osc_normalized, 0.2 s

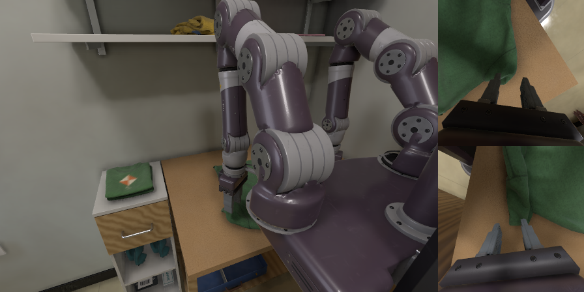R 286 -184 858, -1 0 -100, 80 59 -1, 42. L 278 184 859, 0 0 -100, -60 80 0, 43. Base. Camera -170 399 1322, 83 -31 -46, -35 -94 0

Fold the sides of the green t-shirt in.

[-0.003, 0.007, -0.117, -0.003, -0.009, -0.083, 0.11, 0.001, 0.019, -0.123, -0.002, 0.001, -0.186, 0.09, 0.000, 0.000, 0.000]
